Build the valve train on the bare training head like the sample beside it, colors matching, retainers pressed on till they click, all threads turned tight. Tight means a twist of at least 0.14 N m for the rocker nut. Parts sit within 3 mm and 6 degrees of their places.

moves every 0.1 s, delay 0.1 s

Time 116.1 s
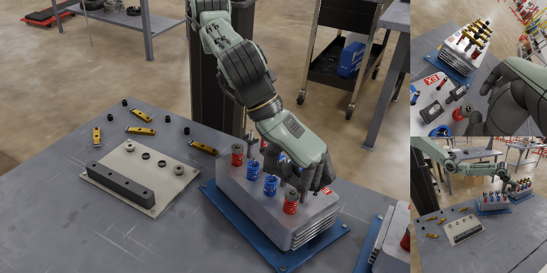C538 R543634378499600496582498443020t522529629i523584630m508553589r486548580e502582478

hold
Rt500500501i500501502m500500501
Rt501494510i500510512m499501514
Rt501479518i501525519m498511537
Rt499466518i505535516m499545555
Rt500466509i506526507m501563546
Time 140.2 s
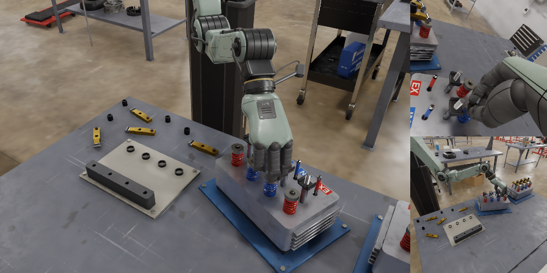C538 R535638392504600493509493401003t520544649i531567650m508566649r487549580e504608504

R500520500
R500523500t499501500
R499524500m501503502
R499522500m501503502
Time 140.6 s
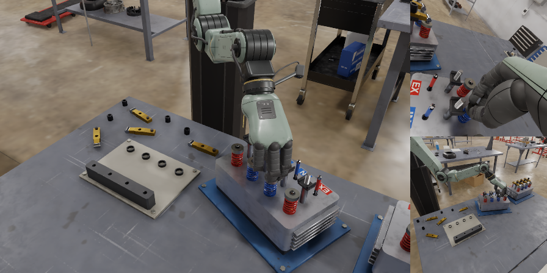C538 R535638392504600492509492401003t520544649i531567650m508567649r487549580e504608504

R500517499m501503502
R500509499
R500497500m501503503
R501486498m500504503
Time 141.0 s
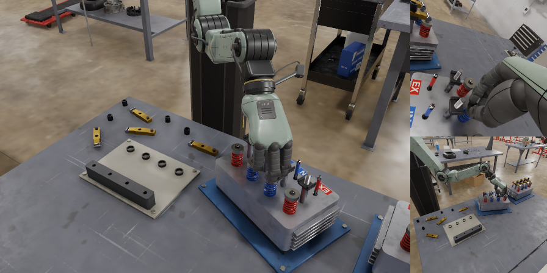C538 R535638392504600494509493401003t520545649i531567650m508567649r487549580e504608504

R507482490m500502501
R512486483m499499499
R516493478t500499500
R517499476m500498499
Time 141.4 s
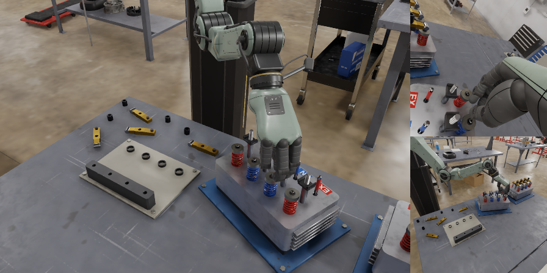C538 R539632386504600494509494401004t519545649i531567650m508569651r487549580e506604499

R512503481
R507505489
hold
R500501500
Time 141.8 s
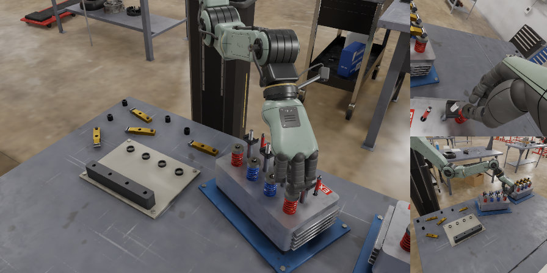C538 R543634379504600495509494401004t519544649i531567650m508568650r487549580e509597493

hold
R500501500
R500501500
R500505500
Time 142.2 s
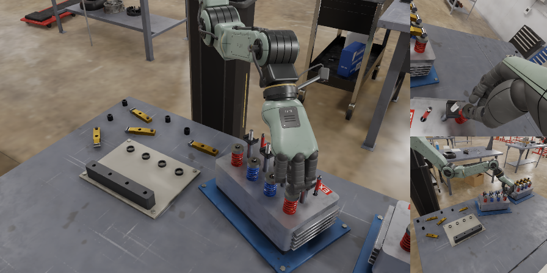C538 R543634379504600494509494401004t519544649i531567650m508568650r487549580e509598493

R500510500
R500513500
R500512500
R500512500
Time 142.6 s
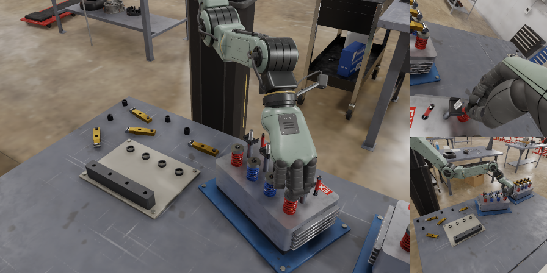C538 R544637379504600494509493401004t519544649i531567650m508567649r487549580e509598493

R500516500t501501500
R500521500
R500524500
Rt501502500m500502502
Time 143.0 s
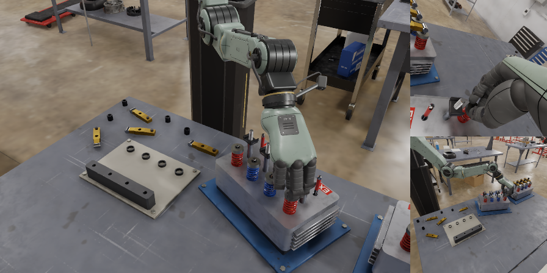C538 R543638379504600492509492401004t519543649i531567650m508566649r487549580e509598493

R500523500m500503502
R500515500
R500506500t502502500
R498492502m500503503
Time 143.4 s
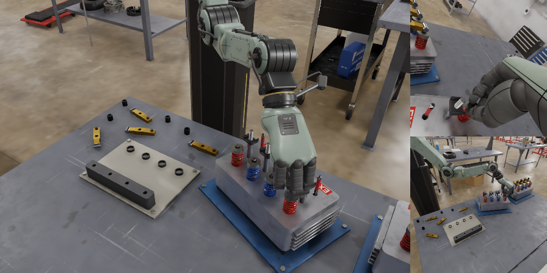C538 R544638379504600493509493401004t519544649i531567650m508567649r487549580e509598493

R495480507
R488480517t500500499m500500501
R481491528t499499500m500498499
R478500532m500498498
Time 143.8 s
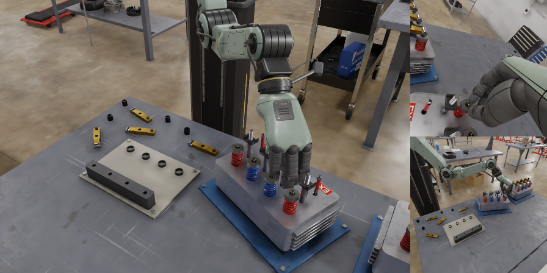C538 R540632384504600494509493401004t520546648i531567650m508570652r487549580e508601496

R478501531
R479502530
R479502529
R483504523
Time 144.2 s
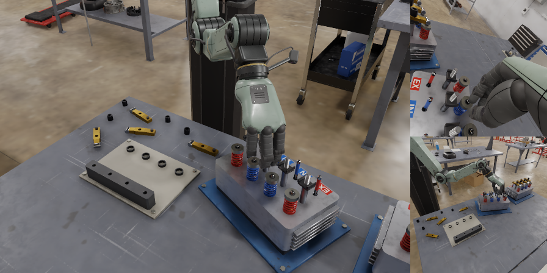C538 R531632398504600493509493401004t520544649i531567650m508568650r487549580e502610507

R489506516
R495505508
hold
hold
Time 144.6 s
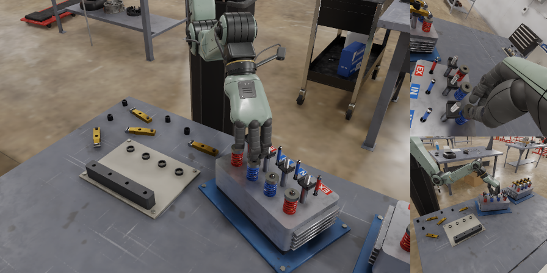C538 R527634404504600494509493401004t520544649i531567650m508568650r487549580e499615514

hold
R499505501
R499511501501500501500
R499513500
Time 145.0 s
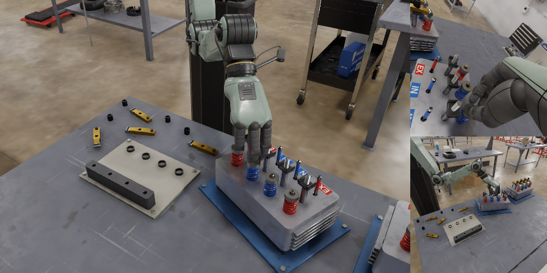C538 R526636404504600494509494401004t520544649i531567650m508568650r487549580e499615514

R500511500
R500511500
R500516501i500501500
R500520501
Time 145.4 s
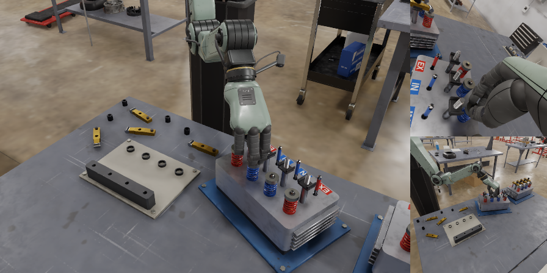C538 R526638404504600494509493401004t519544649i531566650m508567649r487549580e499615515

R500523500i500502500m500501501
R500524500
R500523500
R500517499
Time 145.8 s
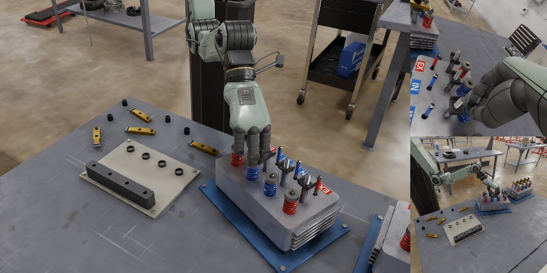C538 R526638404504600493509492401004t519545649i531567649m508568649r487549580e499615515

R500509499i500501501
R500497500m500501502
R499486502
R493481509
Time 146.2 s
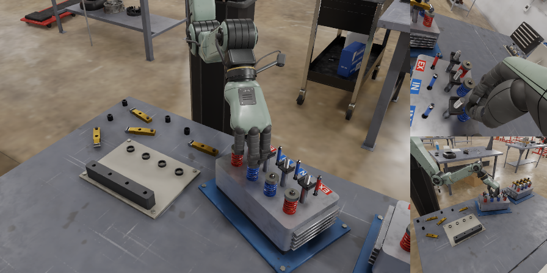C538 R526637404503600495509495401005t519544649i531568650m508568651r487549580e499615514

R487486519m500499499
R484494525i500499500
R484499524
R488504517
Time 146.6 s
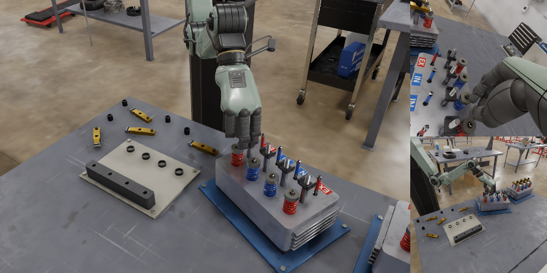C538 R521632413503600494509494401004t519544649i531568650m508568650r487549580e497617518

R492506509
R496505504
hold
hold
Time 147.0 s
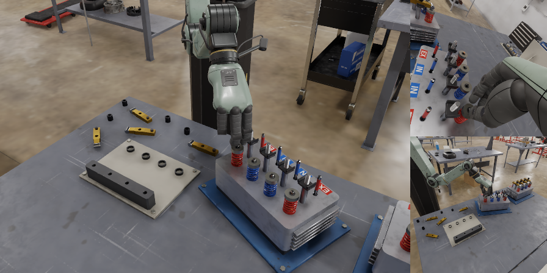C538 R518634417503600495509494401004t519544649i531568650m508567650r487549580e495619524

R501505500500500499500
R501511500
R501513500
R500512501
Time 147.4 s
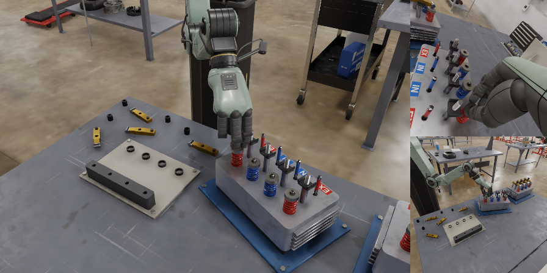C538 R518637416504600495509494401004t519544649i531568650m508568650r487549580e495620524

R500512501
R500516501
R500519500
R500523500
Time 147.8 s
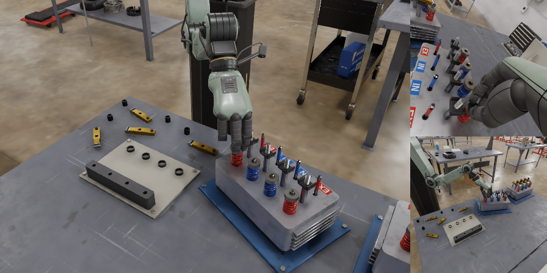C538 R518638416504600493509493401004t519545649i531568650m508567649r487549580e495620526

Rm500501502
R500522500
R500514500m501501502
R500505500
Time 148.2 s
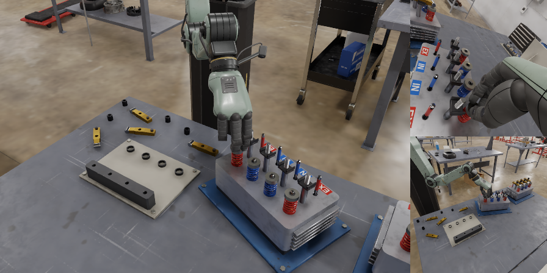C538 R518638417504600493509493401004t519545648i531568650m508567649r487549580e495620526

R500496500m501502502
R500488500m500502502
R500488501
Rm499499500
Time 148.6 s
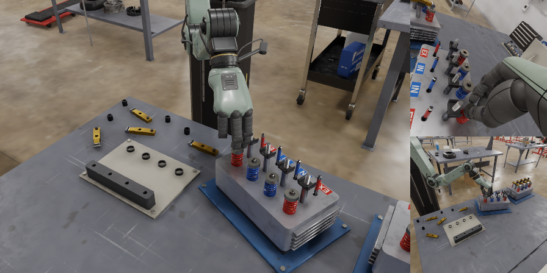C538 R518635416504600495509494401005t520544649i531568650m509569651r487549580e495620524

Rm500499499
R500500499m500499499
hold
hold
